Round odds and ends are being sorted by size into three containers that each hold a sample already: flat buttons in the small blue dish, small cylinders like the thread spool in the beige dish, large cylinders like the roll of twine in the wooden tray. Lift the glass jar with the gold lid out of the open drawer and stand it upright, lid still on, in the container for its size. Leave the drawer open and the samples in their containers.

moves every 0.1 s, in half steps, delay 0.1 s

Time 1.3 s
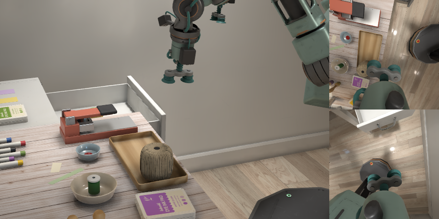C524 R547618692494599488465509593040e610550739 L511617557491599505595507531040e562543608

hold
L497500504502500504500
L492502511504500509500
L481504525508500516500
L469506542510500524500
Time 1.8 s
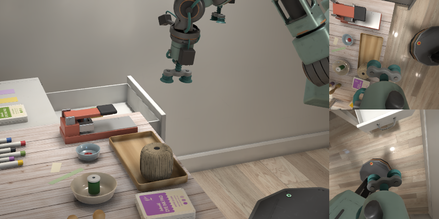C524 R546618692494599488465509593040e610550739 L510617559486599508594511531040e562543608

L460508555512500530500
L455512562515500530500
L450514567515500530500e502504521
L451516569513500531500
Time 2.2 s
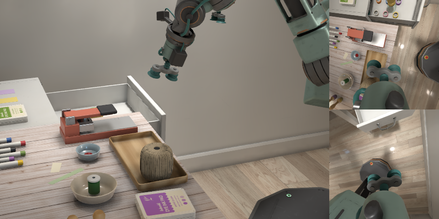C524 R547618692494599488465509593040e610550739 L501620572465592518590528533040e565541611

L455518571513500531500
L455518571513500531500
L457520570516500532500
L457522570516500532500
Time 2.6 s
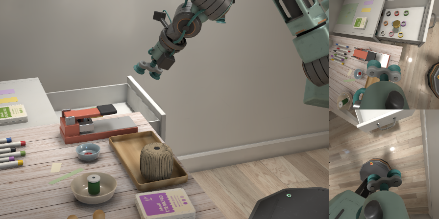C524 R547618692494599488465509593040e610550739 L491624588445579527582544537040e564543616

L457524570513500531500e479522526
L459524571513500531500e474528528
L459526571512500525500
L461530570508500516500
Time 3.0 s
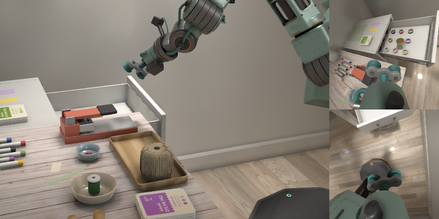C524 R546618692494599488465509593040e610550739 L482629604429562534570557543040e560548621

L461532570499500503500
L463534570492500488500e503518538
L466536570489500478500e508502512
L467534568486500471500e501500502
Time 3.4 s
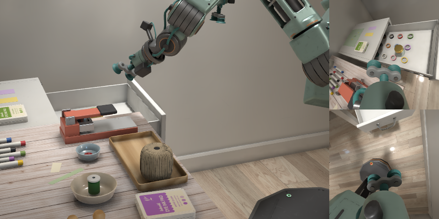C524 R546618692494599488465510593040e610550739 L473637622432566533573554541040e559554630

L467540563484498468500e489510501
L467544563484498468500e476524505
L468548562484500468500e465534502
L469552560484500468500e457542499
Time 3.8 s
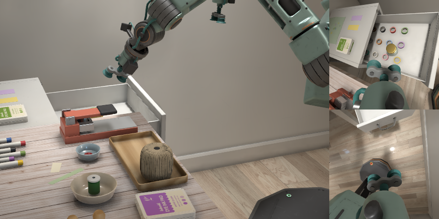C524 R546618692494599488465509593040e610550739 L466646634448582524583542536040e556556631

L472554552484498468500
L476558545484498468500
L480554537486500471500
L483546524488500475500
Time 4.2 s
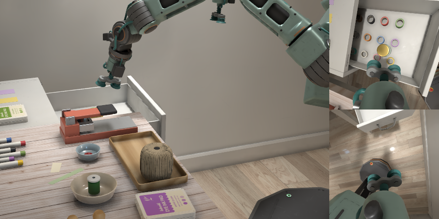C524 R546618692494599488465509593040e610550739 L460658646470595513591524533040e545568631

L489532514490500480500
L496518504494500487500
L499508503497500495500
L501502502499500498500
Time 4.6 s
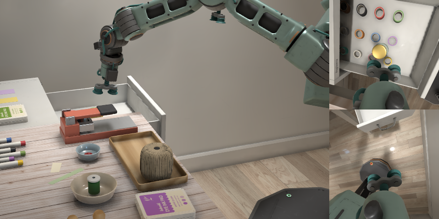C524 R546618692494599488465509593040e610550739 L458664648483598506594514532040e537579629

L500500500
hold
hold
L500500500
L497506504499500498500
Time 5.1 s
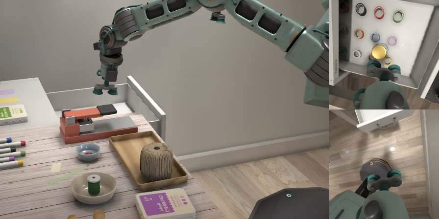C524 R546618692494599488465509593040e610550739 L458665648483598506594514532040e537580629

L494514505497500495500
L491526509498500492500
L488536512497500490500
L490540512496500488500
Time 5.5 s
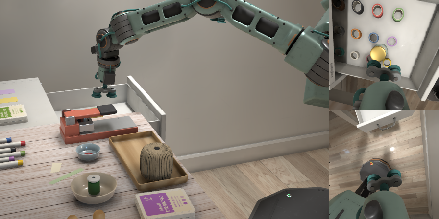C524 R546618692494599488465509593040e610550739 L457669650488599504594510531040e534585628

L493542508496500488500
L494540505496500488500
L496538504497500490460
L499534503498500492500
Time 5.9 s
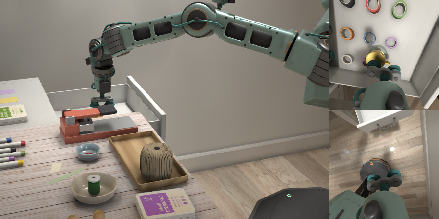C524 R546618692494599488465509593040e610550739 L455679652498600501595502531040e528601625

L500530500
L500522500
L501512502
L501506502
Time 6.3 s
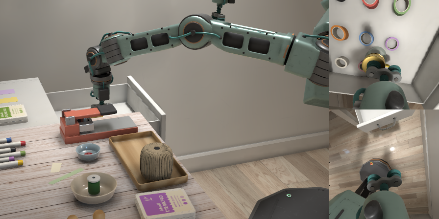C524 R547618692494599488465509593040e610550739 L455684652500600500595500531000e527606624

hold
L500504500499500498500
hold
hold
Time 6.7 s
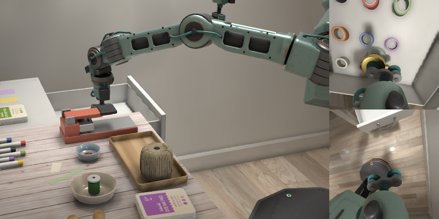C524 R547618692494599488465509593040e610550739 L455684652498600499595502531000e527606625

hold
L501494497
L502480499
L504454498
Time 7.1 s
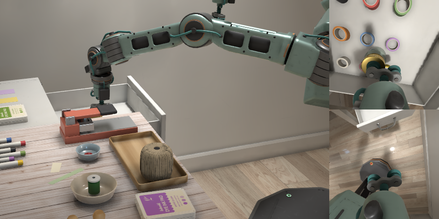C524 R546618692494599488465510593040e610550739 L454683652498600499595503531000e527606625

L504428500
L504410500
L504402498
L505404493
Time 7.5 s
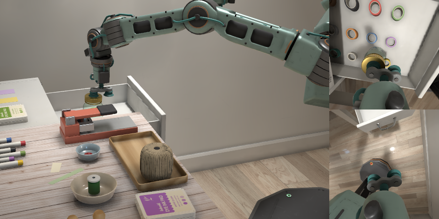C524 R546618692494599488465510593040e610550739 L455664652497600499595503531000e530592624

L508412489
L508436489
L507464492
L504486496
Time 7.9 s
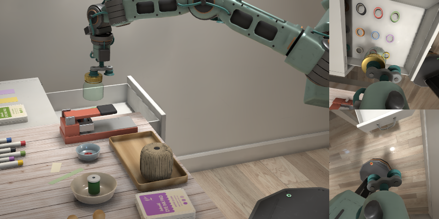C524 R547618692494599488465509593040e610550739 L456650650497600499595503531000e532584622

hold
L503500501
L503500501
hold
L503500501
L504490496
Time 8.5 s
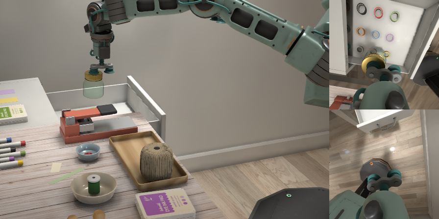C524 R546618692494599488465509593040e610550739 L456649649498600499595502531000e532583622

L508474489
L514452475
L520432459
L526428445
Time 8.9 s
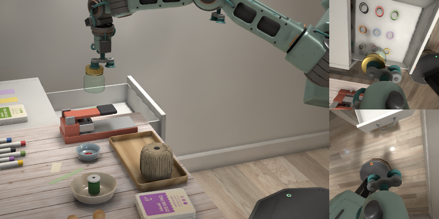C524 R546618692494599488465510593040e610550739 L457641645497600499595503531000e534578620

L532432433
L534442425
L536452420
L539462416503500492500e526460463
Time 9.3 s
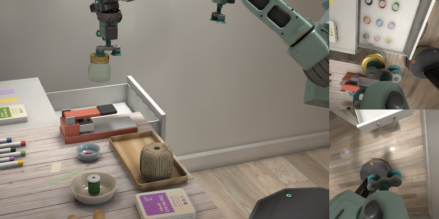C524 R546618692494599488465510593040e610550739 L465626627497600499595503531000e544559612

L542470413
L540478409
L542484408
L542492408
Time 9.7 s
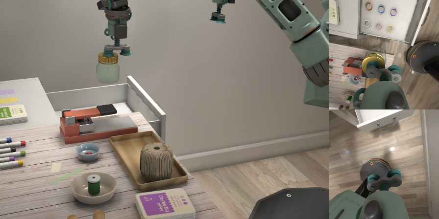C524 R546618692494599488465510593040e610550739 L472621610498600500595502531000e550552608

L542496408500502491500
L541500406
L541504406501500493500
L541504406
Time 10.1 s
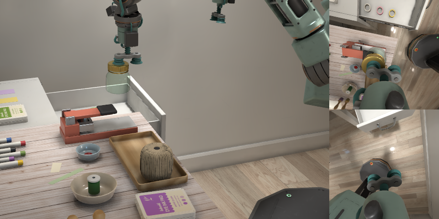C524 R546618692494599488465510593040e610550739 L481620587499600500595501531000e556546602

L541506406
L542510408501500493500e496500473
L540516409
L538530414
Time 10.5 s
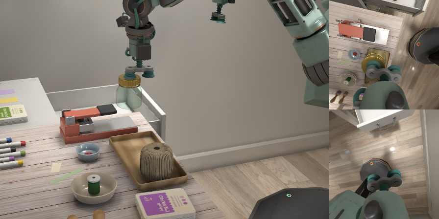C524 R547618692494599488465510593040e610550739 L489621569499600500595500531000e558544599

L535542422
L524552446
L515554468
L508540485
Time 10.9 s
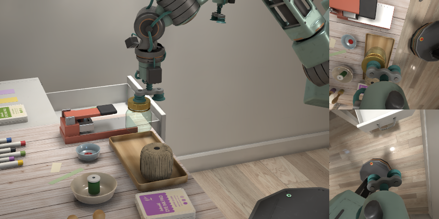C524 R547618692494599488465509593040e610550739 L495631555500600501595500531000e555546595

L502522495
L502510499
L501506502
hold
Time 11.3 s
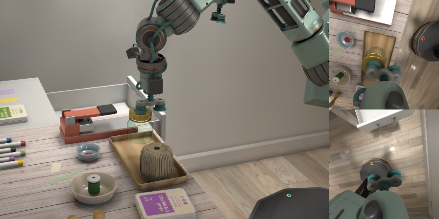C524 R547618692494599488465509593040e610550739 L495635553500600500595500531000e552548594

hold
hold
L500506500
L500514500
L500524500
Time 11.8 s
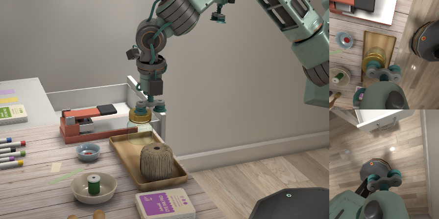C524 R547618692494599488465509593040e610550739 L495637553500600500595500531000e552549595

L500530500
L500530500
L501526502
L501518502e485516501
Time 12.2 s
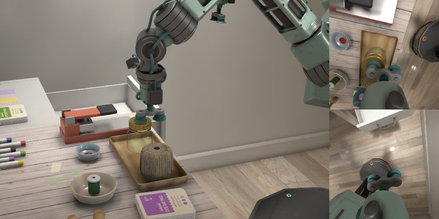C524 R546618692494599488465509593040e610550739 L495643553500600500595500531000e549551594

L502512499
hold
L501502502
hold
hold
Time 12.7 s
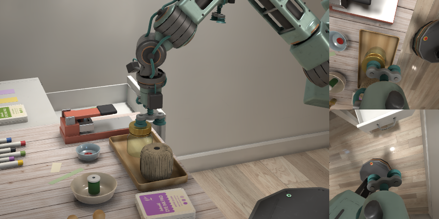C524 R547618692494599488465509593040e610550739 L495645553500600500595500531000e547553596

L500504500
L500508500
hold
hold
hold
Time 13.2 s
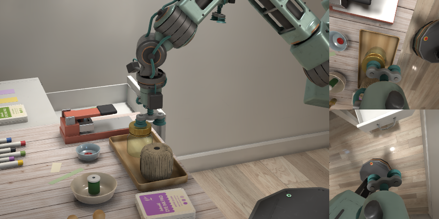C524 R547618692494599488465509593040e610550739 L495645553499600500595501531000e547553595

L501508502501500493530
hold
hold
hold
hold
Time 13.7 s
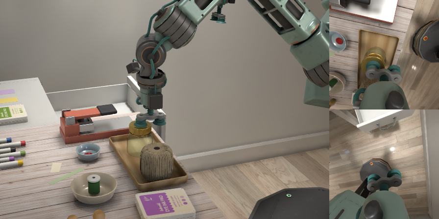C524 R547618692494599488465510593040e610550739 L495645554501600500595499531040e547553595

hold
L500494500500500500500
R500500500 L500484500499500503500
L500470500497500508500
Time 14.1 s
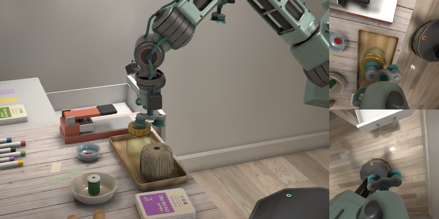C524 R546618692494599488465509593040e610550739 L495645553502600500595498531040e547553595

L503458501495500516500
L505454502492500524500
L503454501489500528500
L503456501488500530500
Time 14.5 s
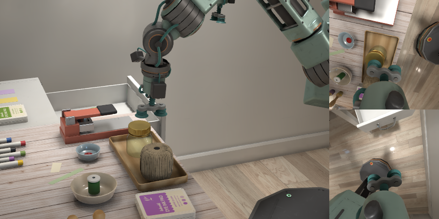C524 R547618692494599488465509593040e610550739 L496637554490599497595511531040e553548600

L505458502489500532500
L508460503489500532500
L510464502486500531500e536484542
L511468504486500531500e534488541
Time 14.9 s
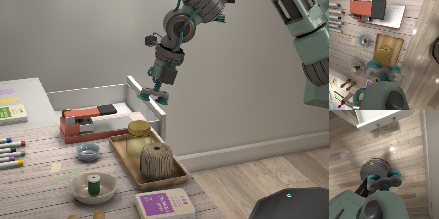C524 R547618692494599488465509593040e610550739 L497628554466593489589536529040e563542608

L511470504489500532500e536490536
L511472504489500532500e533492531
L511476504489500532500
L512480505487500533500
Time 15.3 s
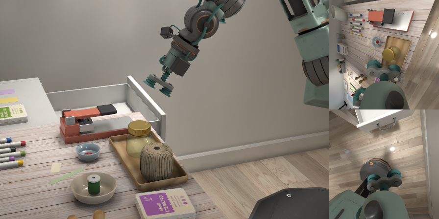C524 R547618692494599488465510593040e610550739 L499621555444581481577559525040e570540616

L512486505486500531500
L508490503489500528500
L505496502493500521500
L503500501495500513500
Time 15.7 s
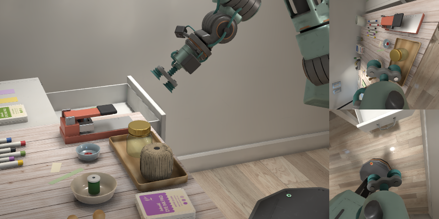C524 R547618692494599488465510593040e610550739 L502617556426562474559579519040e575539620

L500500500496500506500
hold
hold
hold
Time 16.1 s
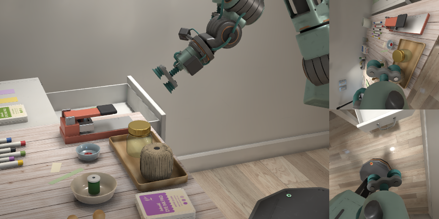C524 R547618692494599488465509593040e610550739 L502617556423558473555582517040e575539621

hold
hold
hold
hold
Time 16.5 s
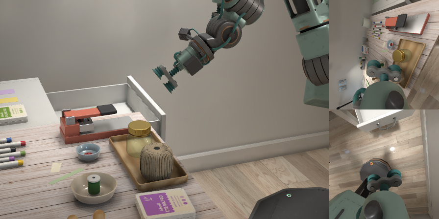C524 R547618692494599488465509593040e610550739 L502617556423558473555581517040e575539621

hold
hold
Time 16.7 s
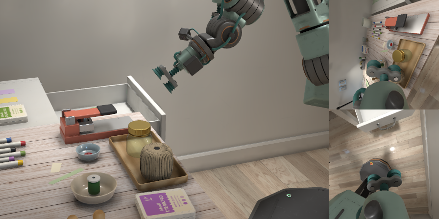C524 R547618692494599488465509593040e610550739 L502617556423558473555581517040e575539621

hold
hold
hold
hold
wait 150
done
